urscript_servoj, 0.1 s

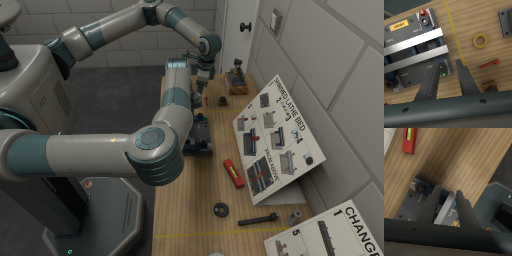R joints 99 16 -93 103 -86 98 157, 558 -40 134, 6 -19 -98, -94 -34 1, 36. L joints 105 32 -107 90 -71 88 -136, 621 193 121, -16 2 -99, 18 98 -1, 36. Torso joints 638. Base. Camera 545 -615 769, 4 69 -72, 100 -7 0
servoj([1.7352, 0.2797, -1.6248, 1.7988, -1.4926, 1.7121, 2.7359]) # right
rq_move(184) # right
servoj([1.8298, 0.5633, -1.8594, 1.5697, -1.2382, 1.5359, -2.3774]) # left
rq_move(184) # left
set_torso([0.638])
set_base([0.000, 0.000, 0.0000])

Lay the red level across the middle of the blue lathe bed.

servoj([1.8105, 0.2258, -1.7694, 1.6379, -1.5415, 1.7481, 2.6166]) # right
servoj([1.8457, 0.6043, -1.8793, 1.4895, -1.0818, 1.5693, -2.0706]) # left
set_base([0.000, 0.000, -0.0002])
